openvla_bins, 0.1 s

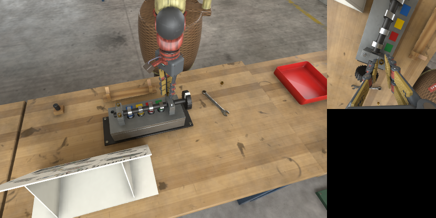R 19 -69 731, 0 59 81, -63 -63 46, 19. Base. Camera 705, -1 -58 -82

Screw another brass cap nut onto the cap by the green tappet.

128 128 128 128 128 128 0 128 128 128
